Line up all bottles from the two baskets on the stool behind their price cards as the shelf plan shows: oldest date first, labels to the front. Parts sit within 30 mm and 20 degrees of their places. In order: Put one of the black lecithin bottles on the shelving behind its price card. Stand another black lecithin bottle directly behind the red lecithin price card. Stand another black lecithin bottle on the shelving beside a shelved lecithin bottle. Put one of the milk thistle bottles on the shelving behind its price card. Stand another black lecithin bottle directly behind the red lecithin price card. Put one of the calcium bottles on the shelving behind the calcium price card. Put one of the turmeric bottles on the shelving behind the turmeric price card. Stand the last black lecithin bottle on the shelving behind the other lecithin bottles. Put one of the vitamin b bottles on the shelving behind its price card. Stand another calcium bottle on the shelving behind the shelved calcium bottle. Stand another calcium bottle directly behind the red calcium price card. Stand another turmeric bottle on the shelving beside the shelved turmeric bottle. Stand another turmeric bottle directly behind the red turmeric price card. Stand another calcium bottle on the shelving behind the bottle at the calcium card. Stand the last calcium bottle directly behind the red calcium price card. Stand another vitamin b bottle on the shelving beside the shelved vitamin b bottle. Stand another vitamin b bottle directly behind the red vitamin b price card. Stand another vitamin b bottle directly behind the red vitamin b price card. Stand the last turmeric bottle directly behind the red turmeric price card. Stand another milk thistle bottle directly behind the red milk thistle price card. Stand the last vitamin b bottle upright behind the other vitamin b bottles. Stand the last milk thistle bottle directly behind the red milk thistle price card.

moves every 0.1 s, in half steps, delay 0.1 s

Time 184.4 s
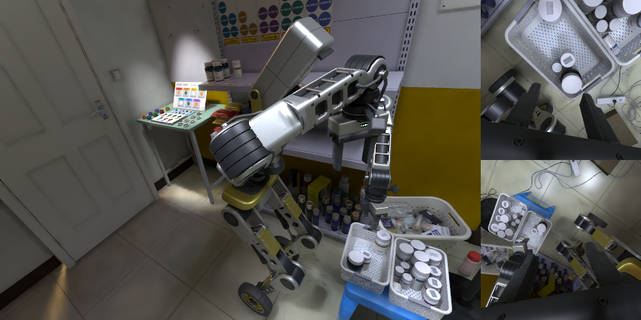C532 R556587366500600500402500482065e494547332 L601695407499600501502501400054e620597462

L510614483499512498500e474598482
L509594489499508498500e473572480
L507554490e482538486
L504518495499502498500
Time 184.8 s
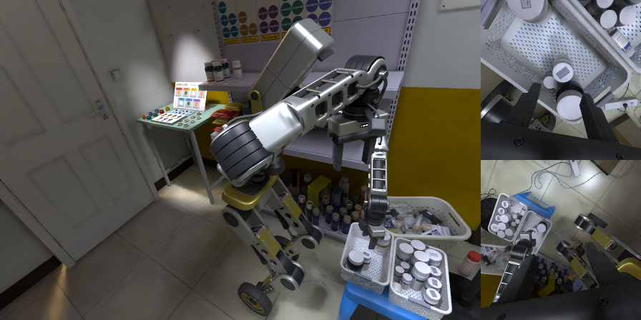C532 R556587366500600500402500482065e494547332 L602721404499600501493501400054e614618455

hold
hold
L503536500
L503572500
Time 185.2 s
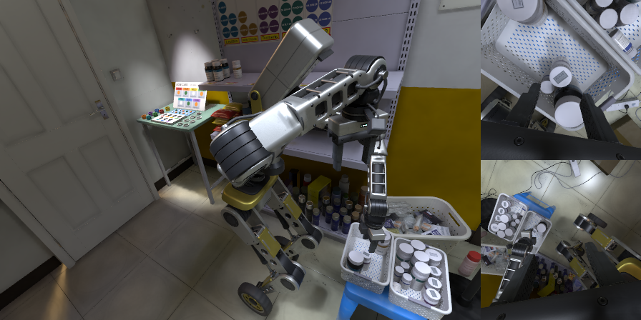C532 R556587366500600500402500482065e494547332 L602722403500600500492500400054e613620455

L500590500498500501500
L502588499
L500574500499500498500
L500554500
